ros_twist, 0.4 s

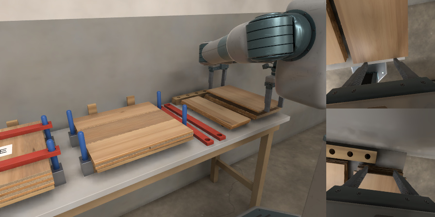R 748 -186 75, 4 0 -100, 5 -100 0, 96. L 333 -207 72, -5 0 -100, 5 -100 0, 96. Base. Camera -341 769 524, 82 -42 -39, -46 -89 -2

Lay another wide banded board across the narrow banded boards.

right_twist: {linear: {x: -0.007, y: 0.008, z: 0.162}, angular: {x: -0.01, y: 0.00, z: -0.20}}
right_gripper: {position: 0.095}
left_twist: {linear: {x: -0.004, y: 0.110, z: 0.161}, angular: {x: -0.01, y: -0.01, z: -0.19}}
left_gripper: {position: 0.096}
cmd_vel: {linear: {x: 0.000, y: 0.000}, angular: {z: 0.000}}
